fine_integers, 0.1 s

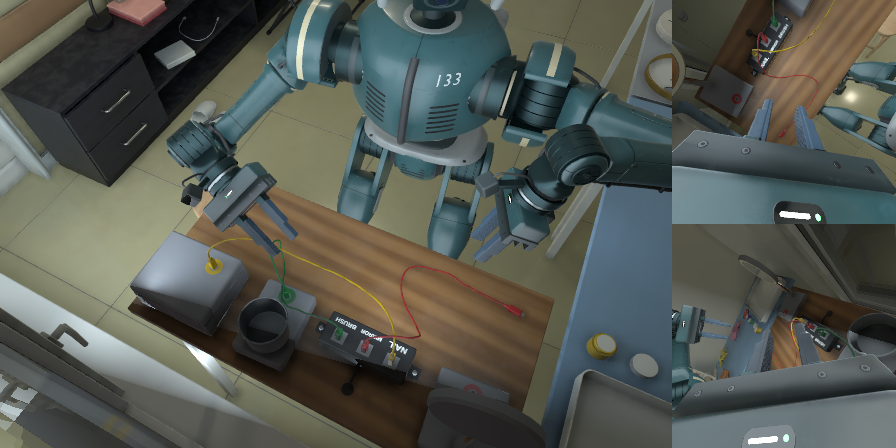R 468 -100 288, 30 85 -44, 63 -52 -58, 32. L 352 196 279, 20 -32 -93, -95 -29 -10, 32. Base. Camera 797 154 936, -50 -24 -83, -38 92 -3
46805,-10002,28753,-20358,-5559,-7545,3170,35206,19583,27868,23577,-17733,5358,3169,0,0,0

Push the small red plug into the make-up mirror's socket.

47591,-4513,26425,-20278,-6438,-7830,3169,33092,23390,31000,22777,-15307,7822,3169,10,-1,1
